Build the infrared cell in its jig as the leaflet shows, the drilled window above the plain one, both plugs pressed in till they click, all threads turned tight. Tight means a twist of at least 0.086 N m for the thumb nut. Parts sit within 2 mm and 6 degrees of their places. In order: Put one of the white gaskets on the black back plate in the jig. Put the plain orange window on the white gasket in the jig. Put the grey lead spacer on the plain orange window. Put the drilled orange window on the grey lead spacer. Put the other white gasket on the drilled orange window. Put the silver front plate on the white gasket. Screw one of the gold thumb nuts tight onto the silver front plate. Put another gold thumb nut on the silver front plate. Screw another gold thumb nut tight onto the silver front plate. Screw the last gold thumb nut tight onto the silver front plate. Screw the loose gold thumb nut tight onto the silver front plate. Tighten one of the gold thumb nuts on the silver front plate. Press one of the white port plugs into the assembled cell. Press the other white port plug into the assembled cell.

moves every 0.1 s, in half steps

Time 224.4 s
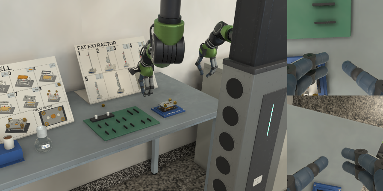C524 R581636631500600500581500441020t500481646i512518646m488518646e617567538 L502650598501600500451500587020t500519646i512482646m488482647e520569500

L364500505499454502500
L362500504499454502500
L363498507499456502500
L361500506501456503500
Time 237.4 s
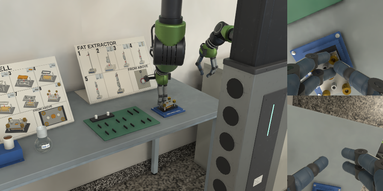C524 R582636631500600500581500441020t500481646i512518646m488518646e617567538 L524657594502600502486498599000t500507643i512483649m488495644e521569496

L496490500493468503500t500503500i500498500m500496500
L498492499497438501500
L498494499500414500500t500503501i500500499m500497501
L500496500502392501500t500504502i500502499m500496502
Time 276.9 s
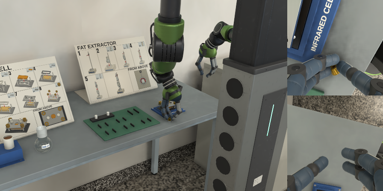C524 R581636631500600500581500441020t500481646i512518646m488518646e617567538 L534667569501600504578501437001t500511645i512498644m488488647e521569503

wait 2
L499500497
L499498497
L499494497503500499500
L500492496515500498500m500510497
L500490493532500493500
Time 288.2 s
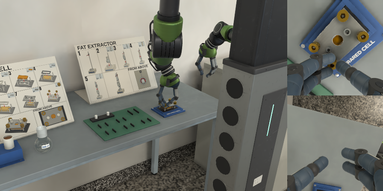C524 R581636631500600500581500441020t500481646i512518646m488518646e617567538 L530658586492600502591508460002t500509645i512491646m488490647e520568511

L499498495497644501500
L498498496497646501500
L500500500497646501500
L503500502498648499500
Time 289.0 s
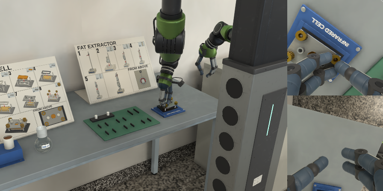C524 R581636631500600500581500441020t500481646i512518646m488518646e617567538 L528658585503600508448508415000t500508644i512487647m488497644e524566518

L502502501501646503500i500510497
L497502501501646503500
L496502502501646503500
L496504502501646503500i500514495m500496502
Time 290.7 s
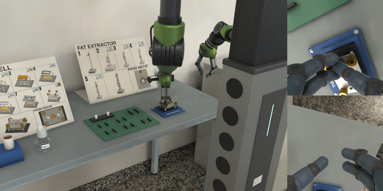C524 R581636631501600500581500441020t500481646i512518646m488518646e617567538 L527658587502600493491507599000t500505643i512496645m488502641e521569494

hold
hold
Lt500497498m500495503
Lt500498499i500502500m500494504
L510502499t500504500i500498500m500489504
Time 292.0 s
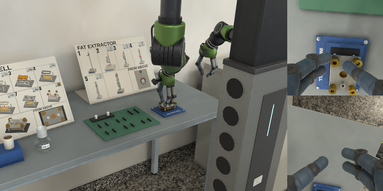C524 R582636631500600500581500441020t500481646i512518646m488518646e617567538 L529656586500600499437501577021t500520646i512486647m488479648e521569494

L497498501503360502500t500496499m500505499
L497496498502356504500m500506498
L498496496501354503500
L500496496499354502500t500498500m500503500
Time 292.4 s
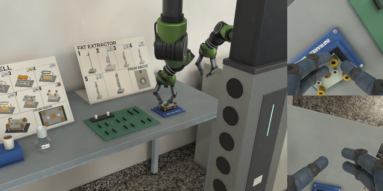C524 R581636631500600500581500441020t500481646i512518646m488518646e617567538 L528656586501600501400500503014t500517646i512486647m488485647e524569506

L500498496499354502500m500502500
L502498497499356502500m500501500
L500498496497356501500
L502498497498356499500
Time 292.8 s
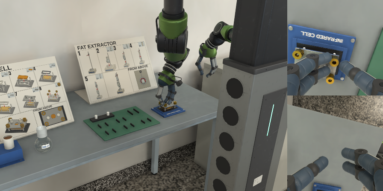C524 R581636631500600500581500441020t500481646i512518646m488518646e617567538 L528656586500600501424500434012t500515646i512486647m488486647e526566519

L502498497498356499500
L502498497498356499500
L502498497498356499500
L502498497500356500500
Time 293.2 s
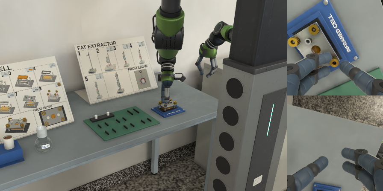C524 R581636631500600500581500441020t500481646i512518646m488518646e617567538 L529656586499600501500501400012t500515646i512486647m488486647e523564524

L502498497500356500500
L503498499501356498500
L503498499501354498500
L503500499501354498500
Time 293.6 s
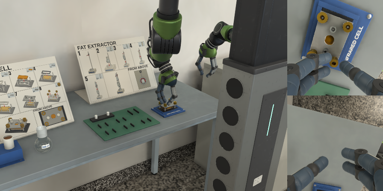C524 R581636631500600500581500441020t500481646i512518646m488518646e617567538 L530656586499600500582501443012t500515646i512486647m488486647e520566518

L500500500501356498500
L500500500503356499500
L499498502503356499500
L499498502503356499500
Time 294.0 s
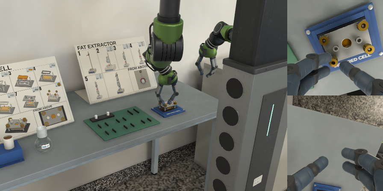C524 R581636631500600500581500441020t500481646i512518646m488518646e617567538 L530656586499600499599501515012t500515646i512486647m488486647e520569504

L499498502503358502500
L497500501503366502500
L499498502503382502500
L497498501505396503500
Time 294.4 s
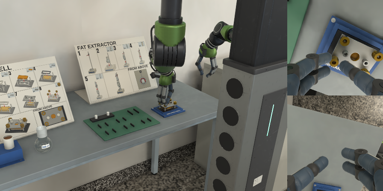C524 R581636631500600500581500441020t500481646i512518646m488518646e617567538 L529656587500600498552502586012t500515646i512486647m488486647e521569493

L499498502505410503500
L502504501504440500500
L502510501504468500500t500495500i500504500m500504500
L501512498i500505500m500505500
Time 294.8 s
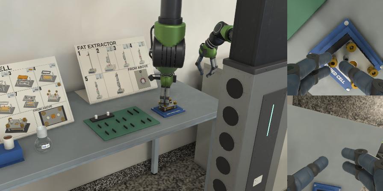C524 R581636631500600500581500441020t500481646i512518646m488518646e617567538 L529657587500600499521501598011t500514646i512487647m488486647e521569490

Lt500494500i500505500m500505500
Lt500500499i500506500m500506500
Lt500501500i500506500m500506500
Lt500499500i500504499m500504499
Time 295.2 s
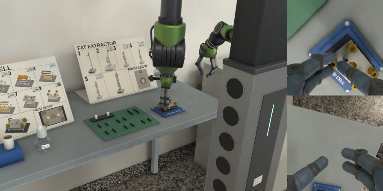C524 R581636631500600500581500441020t500481646i512518646m488518646e617567538 L529657587499600500519500598002t500511645i512492647m488491648e521569490

Lt500495499m500503498
Lt500492497i500503497m500504497
Lt500490496i500505497m500506497
Lt500494498i500504498m500505498
Lt500496498i500503499m500504498
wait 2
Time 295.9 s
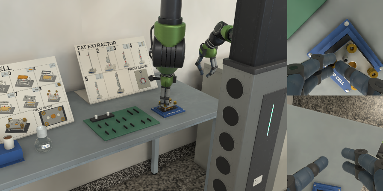C524 R581636631500600500581500441020t500481646i512518646m488518646e617567538 L529657587499600500519500598000t500508644i512493646m488491646e521569490

L502504497498530499500
L502504497498558499500
L502502497498582499500
L503502495500600500500
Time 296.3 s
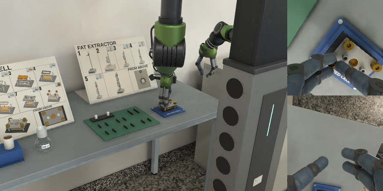C524 R581636631500600500581500441020t500481646i512518646m488518646e617567538 L529657587499600499543501590000t500509644i512493646m488491646e521569491

L503502495500618500500
L503502495499632497500
L503502495499642497500
L503502495499646497500
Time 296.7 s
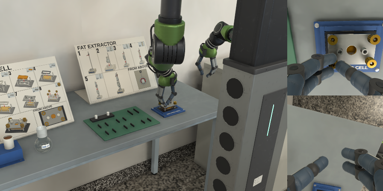C524 R581636631500600500581500441020t500481646i512518646m488518646e617567538 L529658586498600500592502538000t500509644i512494646m488492646e521569500

L501502494499646497500
L500502496497646498500
L499502495497646498500
L499502495497646498500
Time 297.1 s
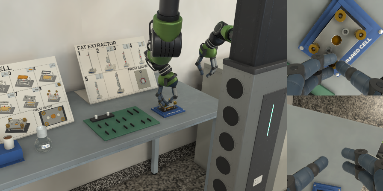C524 R581636631500600500581500441020t500481646i512518646m488518646e617567538 L530658586498600501589502455000t500509644i512494646m488492646e520567514

L499502495497646498500
L498500496496646500500
L498500496496646500500
L497500498496646500500
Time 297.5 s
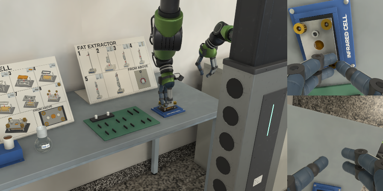C524 R581636631500600500581500441020t500481646i512518646m488518646e617567538 L529658585499600501525501403000t500509644i512494646m488492646e522565524

L497502498496646500500
L498502499497646501500
L497502501497646501500
L497502501497648501500
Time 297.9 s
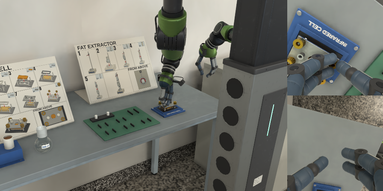C524 R581636631500600500581500441020t500481646i512518646m488518646e617567538 L528658585500600501443500418000t500510645i512494645m488492646e526565523

L499502502497648501500
L499502502500646500500
L501502503500646500500
L501502503500646500500
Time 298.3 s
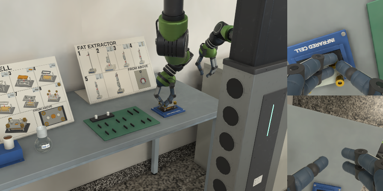C524 R581636631500600500581500441020t500481646i512518646m488518646e617567538 L528658586500600500401500489000t500509644i512494645m488492646e525568511

L502502501500646500500
L503502502500646500500
L504502500502646501500
L504502500502636501500
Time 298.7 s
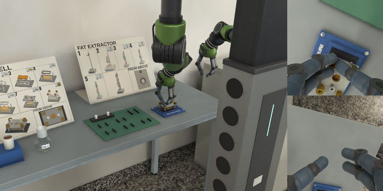C524 R581636631500600500581500441020t500481646i512518646m488518646e617567538 L528658587500600498420501560000t500509644i512494645m488492646e522569498

L503502499503620499500
L504502498503606499500
L503502499503580499500
L503500499503548499500
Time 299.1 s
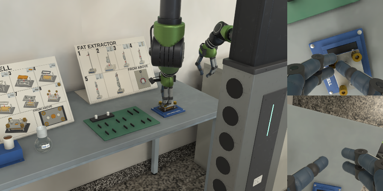C524 R581636631500600500581500441020t500481646i512518646m488518646e617567538 L529658587500600499478501598000t500509644i512494646m488492646e520569491

hold
L501502498
hold
hold
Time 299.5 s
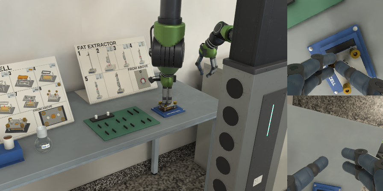C524 R581636631500600500581500441020t500481646i512518646m488518646e617567538 L529657587500600500492500600000t500508644i512493646m488492646e520569490

L501498498t500497499m500503499
L501496498t500499500i500500499m500501500
L501492498t500503501i500497501m500497501
L501488498500496500500t500506501i500494501m500495501
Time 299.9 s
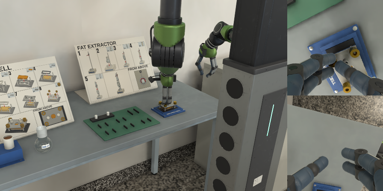C524 R581636631500600500581500441020t500481646i512518646m488518646e617567538 L529657587500600500492500600000t500509645i512492646m488491646e520569490

L500490496500470500500t500507501i500494501m500494501
L498494496500440500500
L498498496500416500500t500502500m500498500
L498498499501394503500
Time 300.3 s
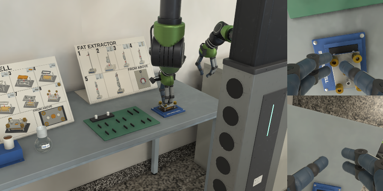C524 R581636631500600500581500441020t500481646i512518646m488518646e617567538 L529656586500600499458501591011t500515645i512487647m488487647e520569491

L498498499501376503500
L498498499501362503500
L498498499502356501500
L499498497502356501500
